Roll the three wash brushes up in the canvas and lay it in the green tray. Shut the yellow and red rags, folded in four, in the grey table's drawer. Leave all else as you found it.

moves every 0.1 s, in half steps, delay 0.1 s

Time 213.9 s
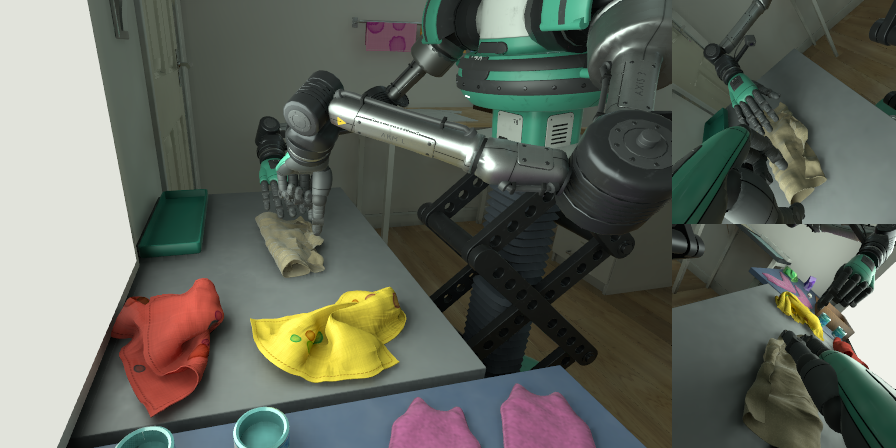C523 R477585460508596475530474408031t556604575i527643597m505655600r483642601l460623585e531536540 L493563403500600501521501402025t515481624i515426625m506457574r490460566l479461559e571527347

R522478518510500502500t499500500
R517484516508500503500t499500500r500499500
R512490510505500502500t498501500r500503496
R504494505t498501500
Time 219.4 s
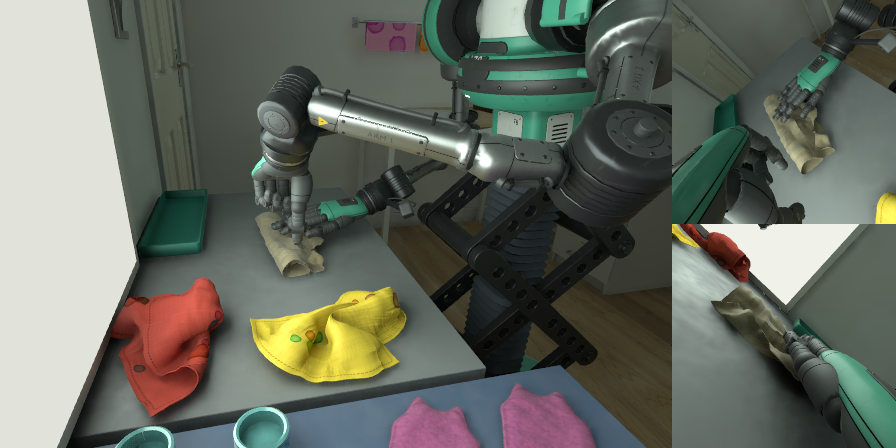C523 R494599443458590491415458469031t555604574i527643597m505655600r483642601l460623585e584554525 L486562391500600500525500403025t515481624i515426625m506457574r490460566l479461559e568524347

R500506500
R500506500
R500504500
R500504500
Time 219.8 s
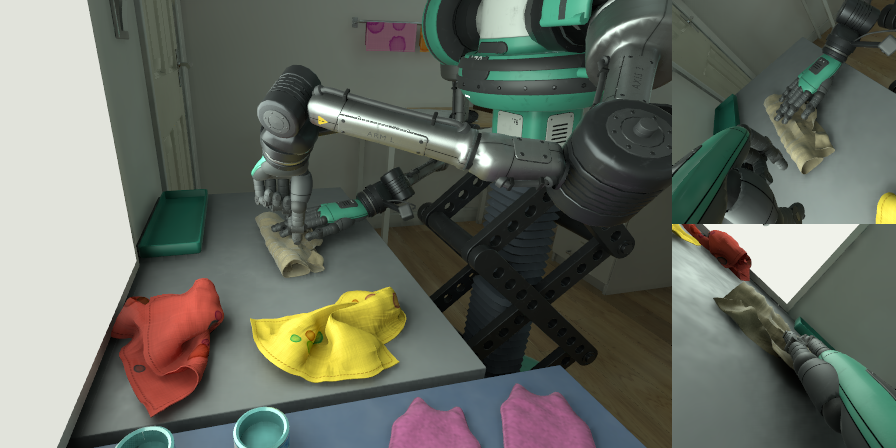C523 R494600443458590491415458469031t555604574i527643597m505655600r483642601l460623585e584554525 L486562391500600500525500403025t515481624i515426625m506457574r490460566l479461559e568524347

R500504500
R500504500
R500504500
R500506500
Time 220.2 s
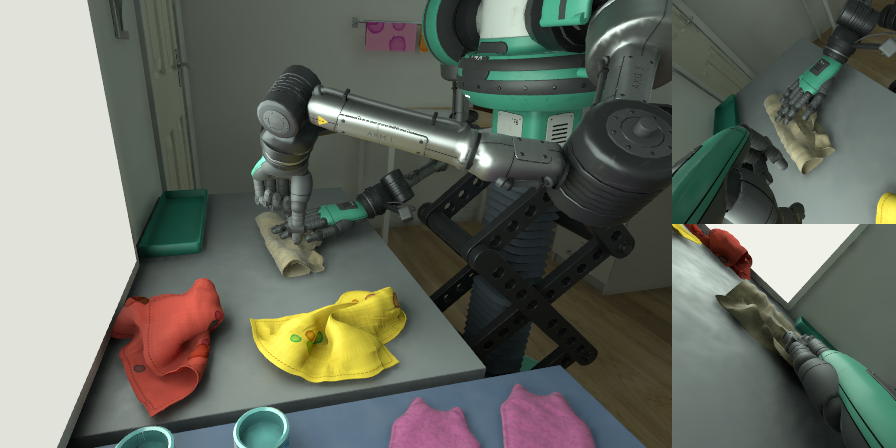C523 R493601443458590491415458469031t555604574i527643597m505655600r483642601l460623585e584554524 L486562391500600500525500403025t515481624i515426625m506457574r490460566l479461559e568524347

R501506502r500499500
R500498500r500500499
Rr500500498
Rr499504493
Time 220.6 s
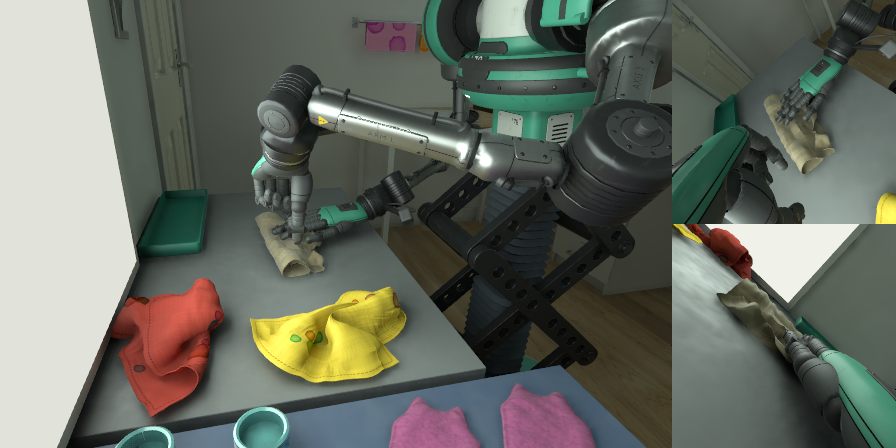C523 R493601443458590491415457469031t555604574i527643597m505655600r483641602l460623585e584554524 L486562391500600500525500403025t515481624i515426625m506457574r490460566l479461559e568524347

Rr499505491
Rr499505491
Rr500501497
Rr500499502
